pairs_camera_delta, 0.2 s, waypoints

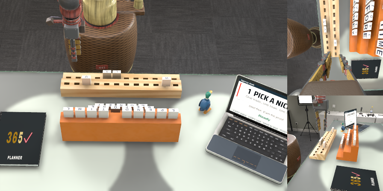R -272 -165 1892, -5 64 77, 2 77 -64, 28. Camera 1590, 4 -64 -77

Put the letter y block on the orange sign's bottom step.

done
